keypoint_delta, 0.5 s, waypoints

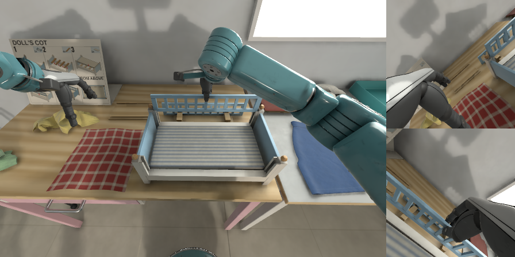R 45 313 422, 2 100 8, 5 -8 100, 2, tips 16 37 124, 22 53 126, 5 55 125. L -320 293 339, 0 100 1, 1 1 -100, 96, tips 15 12 123, 21 -106 124, 4 -107 126. Base. Head 0 49. Camera 1297, 0 75 66, 100 0 0

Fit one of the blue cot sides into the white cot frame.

R500522500501499505500500496t503528487i496479490m500490495 L500500500t500500501i500500500m500500500
